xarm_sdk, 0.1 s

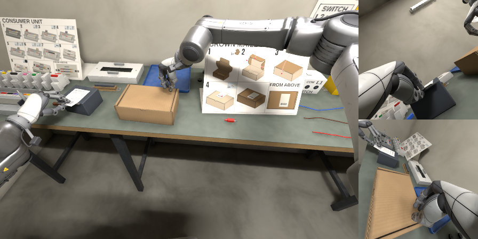R 684 -9 123, 5 3 -100, 80 59 6, 12, tips 16 37 134, 24 65 136, 7 65 135, -11 65 131. L 664 414 83, 74 -26 -62, -58 20 -79, 0, tips 17 -43 134, 25 -59 136, 7 -60 135, -12 -57 132. Base. Camera 135 -5 508, 68 -6 -73, -9 -100 0
right.set_servo_cartesian([684.3, -8.7, 123.5, 176.4, 0.3, 126.4])
right.set_gripper_position(96)
right.move_thumb(16.3, 36.8, 134.3)
right.move_index(24.5, 64.6, 135.5)
right.move_middle(6.5, 64.6, 135.3)
right.move_ring(-11.0, 65.4, 131.2)
left.set_servo_cartesian([664.4, 413.7, 82.9, -128.0, -0.1, -109.4])
left.set_gripper_position(0)
left.move_thumb(17.4, -43.3, 133.9)
left.move_index(24.9, -58.9, 135.8)
left.move_middle(6.6, -59.7, 135.3)
left.move_ring(-11.5, -56.8, 131.9)
base.move(0.0, 0.0, 0.0)

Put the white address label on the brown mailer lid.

right.set_servo_cartesian([684.6, -8.5, 123.3, 176.4, 0.3, 126.4])
right.set_gripper_position(93)
right.move_thumb(15.9, 36.8, 135.0)
right.move_index(24.5, 64.8, 135.6)
right.move_middle(6.5, 64.7, 135.8)
right.move_ring(-11.0, 65.3, 131.1)
left.set_servo_cartesian([664.5, 413.6, 81.7, -128.2, -0.2, -109.4])
left.move_thumb(17.9, -52.6, 130.9)
left.move_index(23.9, -50.9, 132.8)
left.move_middle(6.5, -56.6, 134.1)
left.move_ring(-11.4, -52.8, 130.3)
base.move(0.0, 0.1, 0.0)
